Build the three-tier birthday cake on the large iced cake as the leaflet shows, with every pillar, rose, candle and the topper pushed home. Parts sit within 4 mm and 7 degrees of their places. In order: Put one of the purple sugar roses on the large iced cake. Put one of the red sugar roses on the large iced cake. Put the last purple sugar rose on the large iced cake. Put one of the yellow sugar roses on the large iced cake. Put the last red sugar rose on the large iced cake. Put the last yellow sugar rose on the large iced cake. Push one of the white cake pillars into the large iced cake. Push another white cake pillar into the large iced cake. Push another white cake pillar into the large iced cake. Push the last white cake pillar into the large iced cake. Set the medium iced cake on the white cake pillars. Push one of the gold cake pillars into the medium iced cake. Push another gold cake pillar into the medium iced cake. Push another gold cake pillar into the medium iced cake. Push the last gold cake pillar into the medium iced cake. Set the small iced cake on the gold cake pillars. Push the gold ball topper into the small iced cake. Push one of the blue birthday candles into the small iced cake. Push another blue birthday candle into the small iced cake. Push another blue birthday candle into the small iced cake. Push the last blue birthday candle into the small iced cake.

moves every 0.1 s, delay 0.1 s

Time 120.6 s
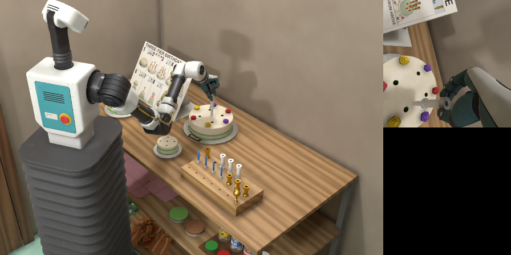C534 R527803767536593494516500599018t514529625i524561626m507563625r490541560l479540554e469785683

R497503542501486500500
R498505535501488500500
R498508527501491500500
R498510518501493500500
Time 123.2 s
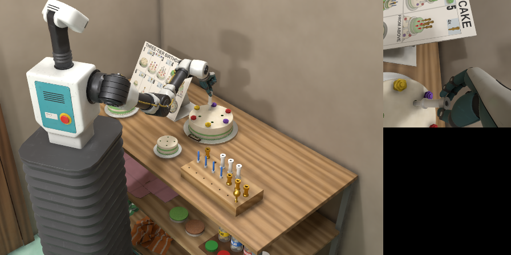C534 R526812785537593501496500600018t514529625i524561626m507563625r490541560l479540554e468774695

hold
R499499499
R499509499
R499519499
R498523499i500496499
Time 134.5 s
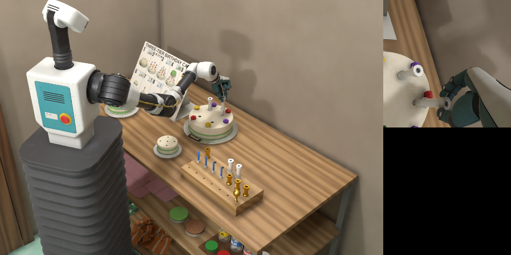C534 R542812773534593487529503596018t515528625i524561626m506562625r490542560l479540555e473773692

R498524499
R499518499
R499510499t500506498m500499500
hold
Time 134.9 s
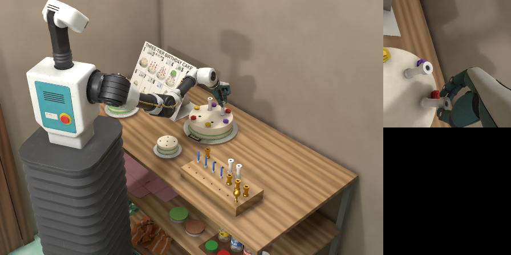C534 R542820773534593487530503595018t515528625i524561626m506562625r490542560l479540555e472774692

R498499499
hold
hold
Rt501503500i499498500m500499500
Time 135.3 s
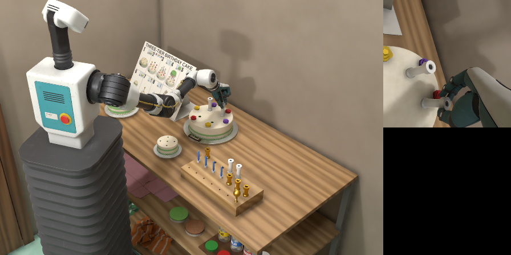C534 R542821773534593487529503596018t514529624i524561626m506562625r490542560l479540555e472774692

R499497499t501500500i500499500m500499500
Rt500498500i500502500m500502500
Rt500496500i500504500m500505500
Rt500494500i500510500m500508500r500500501l500500501
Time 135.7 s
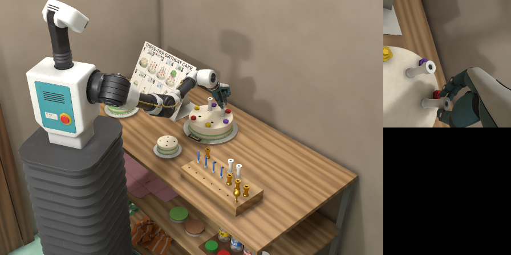C534 R542821773534593487529503596021t515527624i524563626m506563626r490542560l479540555e472774692

Rt500497500i500508499m500506500r500499503l500500502
Ri500504499m500503500r500498503
Rt500501500r500499503l500500502
R498492499t500497500i500503500m500503500r500500502
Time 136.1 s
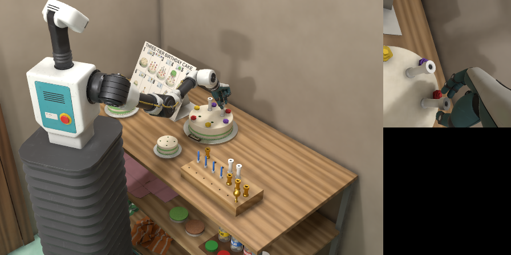C534 R542821773534593487529503596033t515523624i524570625m507570626r490540563l478540556e472774692

R498482499r500500502l500500502
R500476491500503500500
R503476478501506501500r500500501
R506482463502510501500l501499501
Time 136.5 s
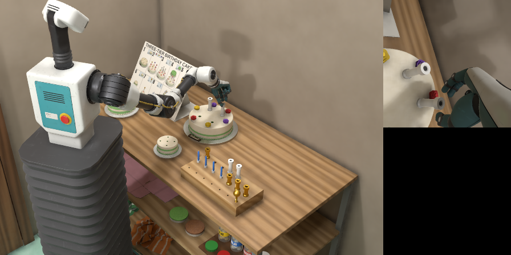C534 R542815771533593486532503595038t514520624i524573625m507573626r490540566l478540559e473776689

R508488453502513502500
R509494449502514502500
R508497451502513502500
R507501457502512502500
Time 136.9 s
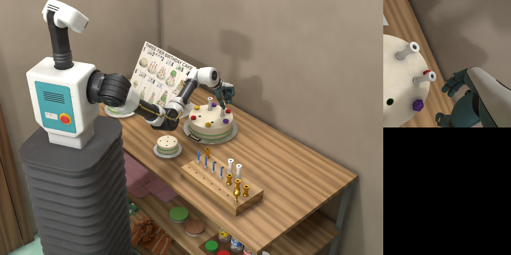C534 R546811753529595484547500588038t514520624i524573625m507573626r490540566l479539559e478785673

R506504463502511502500
R505507470501509502500
R503509478500506501500
R501507487500503500500
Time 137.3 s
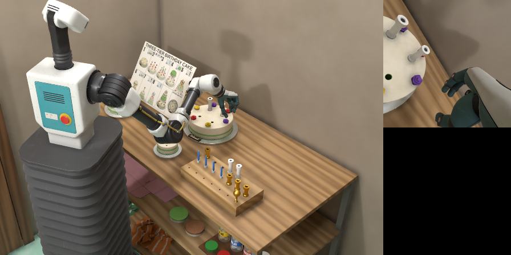C534 R548814740524596483558500581038t514520624i524573625m507573626r490540566l479539559e481788664

R500503494500502500500
hold
R499498500500500500500
hold
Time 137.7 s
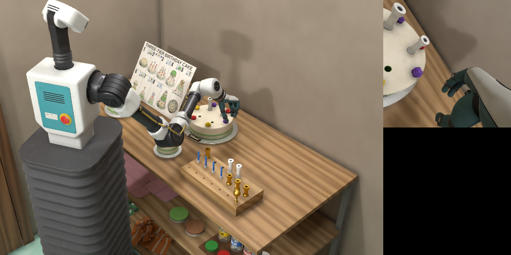C534 R549816737523596482561500579038t514520624i524573625m507573626r490540566l479539559e482789660

B500501499
B498506489
R498498499 B494516472
B490526455
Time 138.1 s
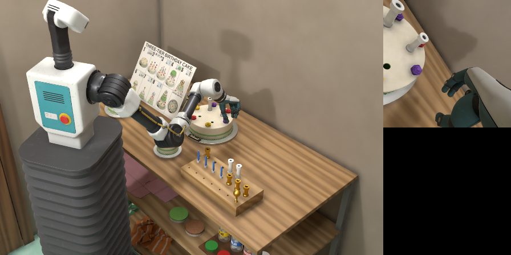C534 R550817731522596481564500577038t514520624i524573625m507573626r490540566l479539559e479789657

B488531448
B489528452
B492520466
B497509485
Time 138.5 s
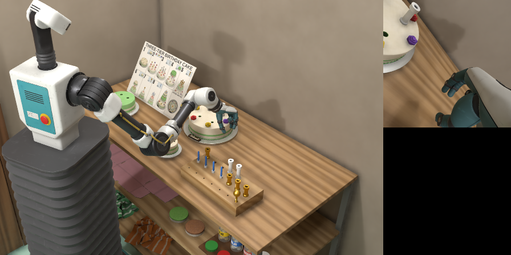C534 R544815708520596479573499568038t514520624i524573625m507573626r490540566l479539559e467789645

hold
hold
hold
hold
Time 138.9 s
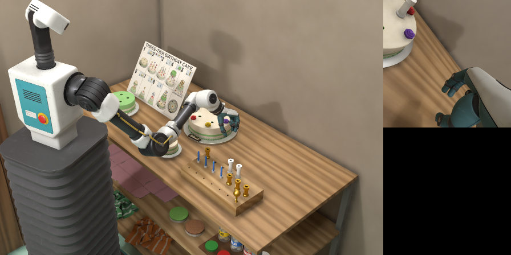C534 R548817708519596479574500568038t514520624i524573625m507573626r490540566l479539559e467789644

hold
hold
hold
hold
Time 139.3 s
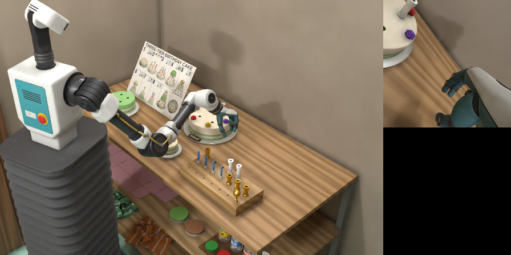C534 R546816708520596479573500568038t514520624i524573625m507573626r490540566l479539559e467789645

hold
hold
R498493490501503500500
R498489478501506500500
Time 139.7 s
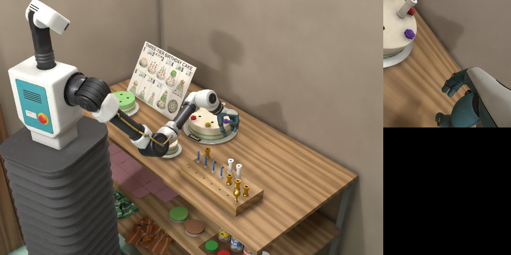C534 R547816708519596479574500568038t514520624i524573625m507573626r490540566l479539559e467789645

R499491463502510501500
R500497453502512502500
R501503446503514502500
R500507446503514502500
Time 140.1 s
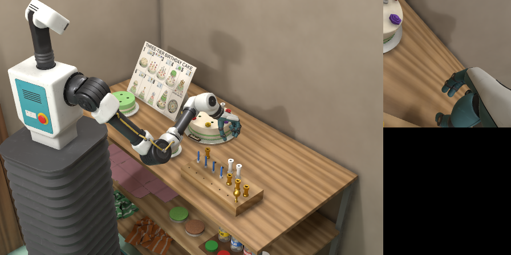C534 R547814690514597479584499555038t514520624i524573625m507573626r490540566l479539559e472786625

R499510452503513502500
R499511461502511502500
R500512472501508501500
R500513481501506501500
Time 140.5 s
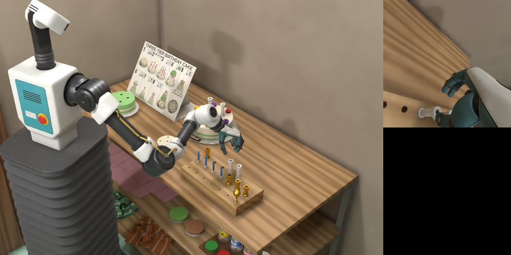C534 R547819674509598481591500542038t514520624i524573625m507573626r490540566l479539559e475780608

R499509490
hold
hold
hold
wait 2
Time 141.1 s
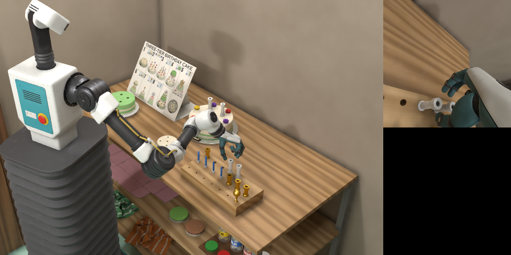C534 R547822671508598481592500538038t514520624i524573625m507573626r490540566l479539559e475777603

R500499501
hold
hold
R499498501
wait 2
R498506501t501506500i500495500m500494500
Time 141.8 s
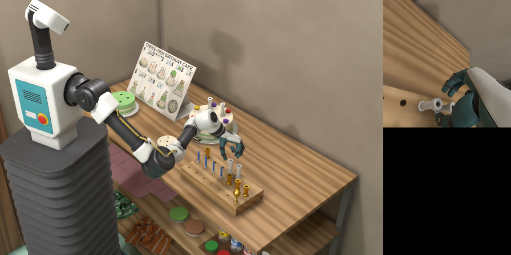C534 R547822671508598481592500538038t514520624i524573625m507573626r490540566l479539559e475778603

R498514501
R499516501t500505500i500495500m500494500
R499511501t500504500i500495500m500494500
R499505501t500504500i500495500m500494500
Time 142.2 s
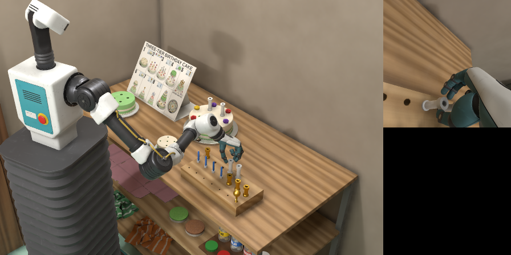C534 R547828671508598481592500538025t515526624i524567625m507565626r490540566l479539559e472782606

Rt500505500i500495500m500494500
Rt500500499i500495500m500499500
Ri500495500
Ri499494500
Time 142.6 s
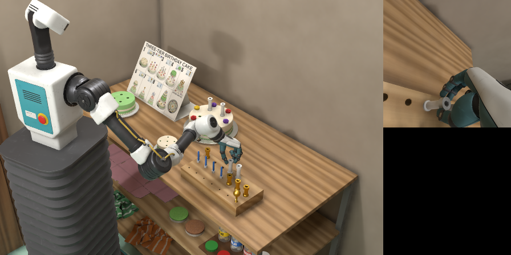C534 R547828671508598481592500538020t515527624i524561626m507563626r490540566l479539559e472782606

Ri499498500m500498499
Rt500506499i499499499m500496498r500500499
R499494500t501510498i499498498m500495498r500500497l500500497
R499485500t501508499i500498499
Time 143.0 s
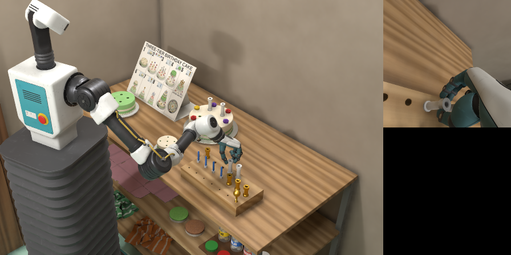C534 R547828671508598481592500538018t515527624i523560625m507561625r490540565l479539559e472782606

R499474501t500504499m499497499r500500497
R499465501t500503500i500498500r500500497l500501498
R497461509500498500500r500501498
R492461522500494500500m500498499
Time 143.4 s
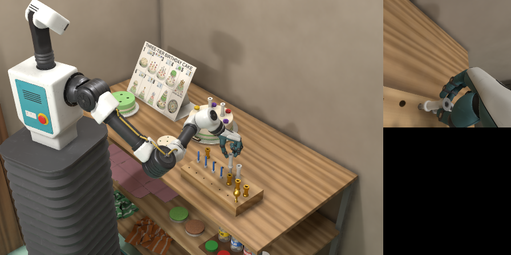C534 R547816672508598481592500539019t515527624i524560625m506561625r490540561l478540555e478774602

R487466537500489500500t500505499i500499499r500501499
R484474547499486500500
R482481553499484500500
R482487554500484500500
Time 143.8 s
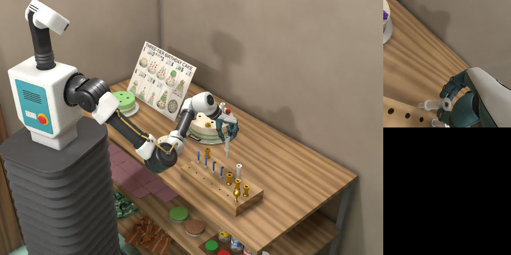C534 R542806686511598482585500552019t515527624i524560625m506562625r490541561l478540555e477779612

R482489553500484500500
R482491552500484500500
R481492553500484500500
R481494553500484500500
